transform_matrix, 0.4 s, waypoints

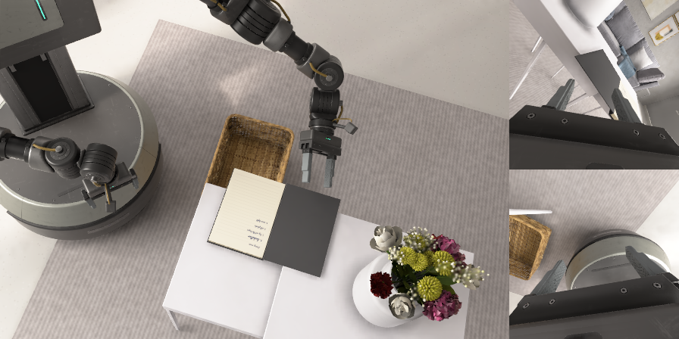R 309 53 411, 0 0 -100, 0 -100 0, 110. L 557 519 531, 80 -54 -26, -32 -75 58, 69. Camera 872 52 1759, -31 25 -92, 48 87 8
right matrix: 1.000 0.001 -0.001 0.309 0.001 -1.000 0.002 0.053 -0.001 -0.002 -1.000 0.411; gripper: 0.110
left matrix: 0.507 -0.317 0.802 0.557 0.381 -0.752 -0.538 0.519 0.773 0.579 -0.260 0.531; gripper: 0.069

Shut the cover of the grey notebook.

right matrix: 1.000 0.001 -0.002 0.309 0.001 -1.000 0.002 0.053 -0.002 -0.002 -1.000 0.410
left matrix: 0.469 -0.371 0.801 0.588 0.312 -0.779 -0.544 0.498 0.826 0.505 -0.250 0.534; gripper: 0.042
